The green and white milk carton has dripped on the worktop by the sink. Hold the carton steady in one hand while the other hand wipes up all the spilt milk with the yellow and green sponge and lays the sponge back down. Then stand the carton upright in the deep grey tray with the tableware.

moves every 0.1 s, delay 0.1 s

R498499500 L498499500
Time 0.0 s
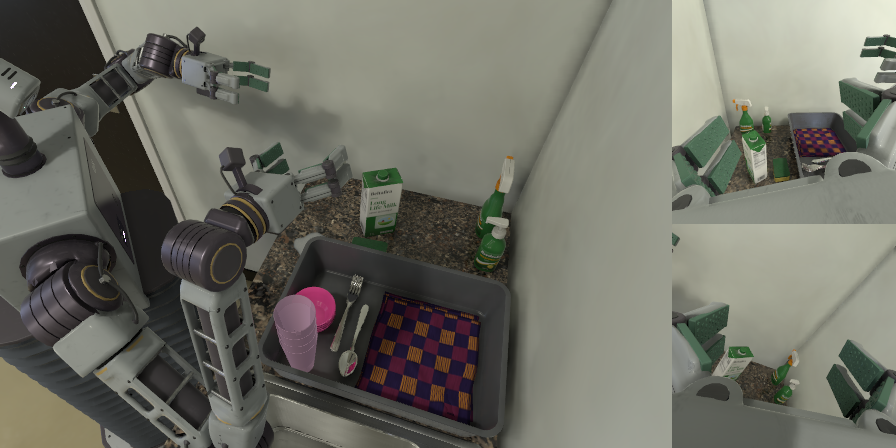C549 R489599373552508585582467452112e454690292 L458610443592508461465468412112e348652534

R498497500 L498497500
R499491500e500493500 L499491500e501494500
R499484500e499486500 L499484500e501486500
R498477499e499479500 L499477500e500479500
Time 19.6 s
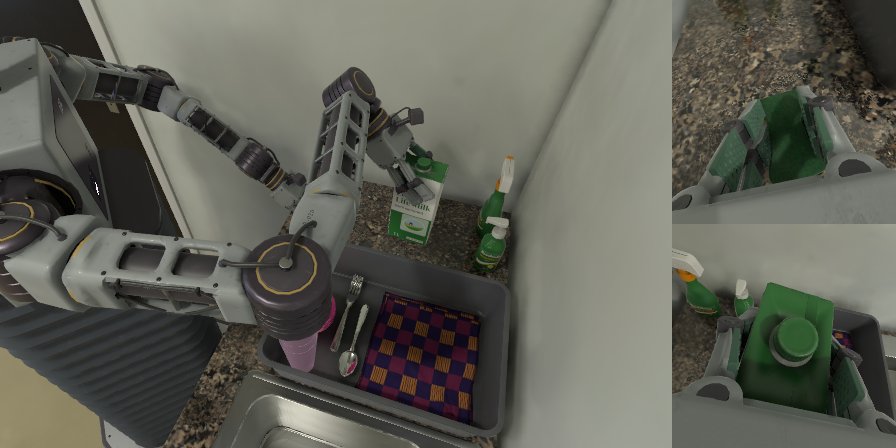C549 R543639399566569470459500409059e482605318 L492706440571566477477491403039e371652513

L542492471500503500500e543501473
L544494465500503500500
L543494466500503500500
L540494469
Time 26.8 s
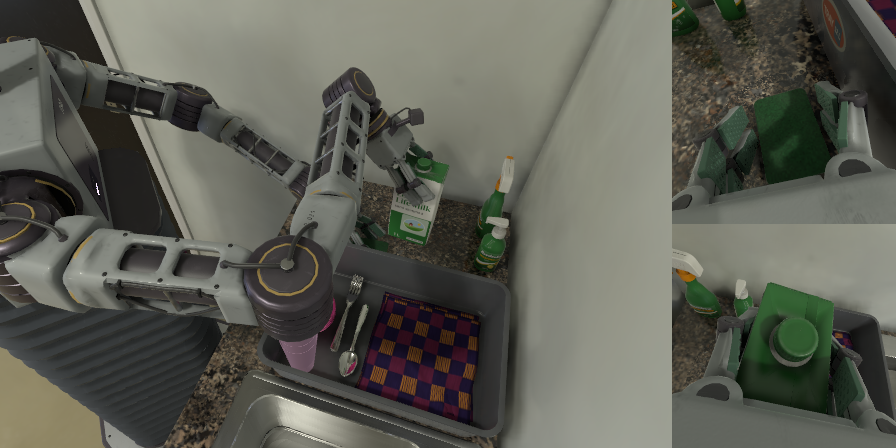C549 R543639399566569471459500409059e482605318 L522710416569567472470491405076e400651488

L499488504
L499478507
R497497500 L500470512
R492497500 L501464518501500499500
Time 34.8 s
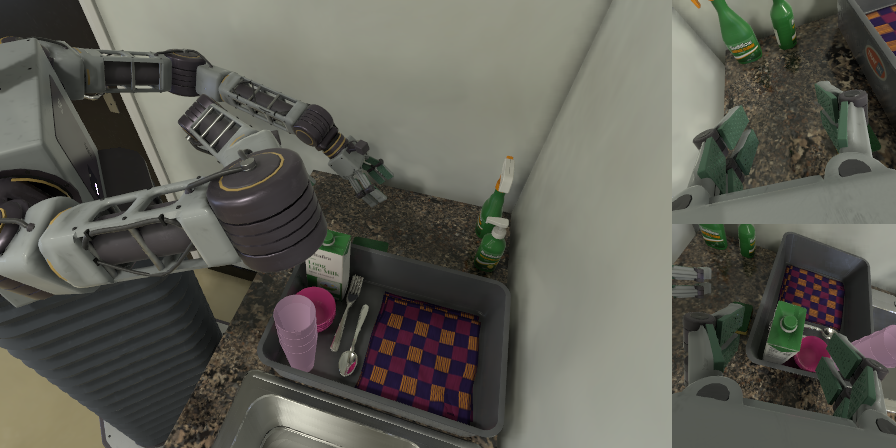C549 R478649398568570477468500405090e479576325 L527680440571567478470500405076e399635503

done
